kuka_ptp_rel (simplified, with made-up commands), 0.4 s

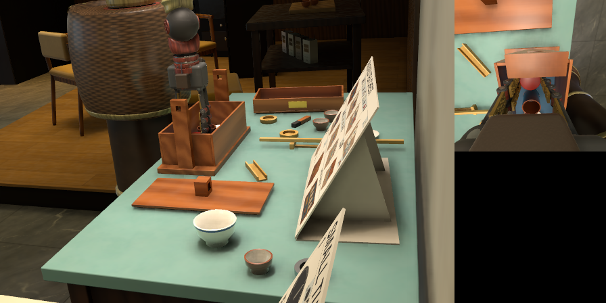R joints 41 34 46 86 1 13 40, 404 -328 874, 1 0 -100, -99 -13 -1, 47. Torso joints 430. Base. Camera 1074 -1478 1313, -42 84 -35, 90 42 -9

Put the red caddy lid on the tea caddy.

PTP_REL {A1 0.04, A2 0.69, A3 -0.04, A4 -0.58, A5 0.02, A6 -0.02, A7 -0.06}
GRIP(41.3)
